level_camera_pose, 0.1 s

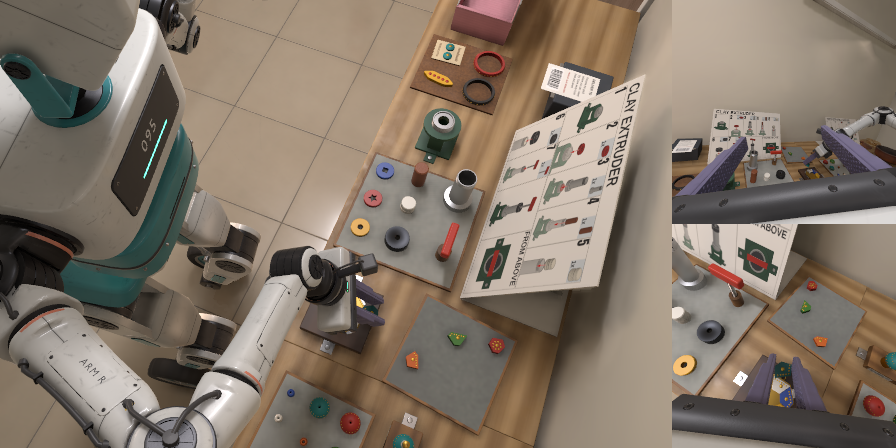R 76 946 255, 50 87 0, 1 0 -100, 28. L -80 621 709, 68 7 -73, -67 -33 -66, 128. Base. Camera 1011, 0 91 41, 100 -1 0
R519736314550587500501500400028 L480655427568507427433467434128 B500500500

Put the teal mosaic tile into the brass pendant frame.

R516737314549587492484500401023
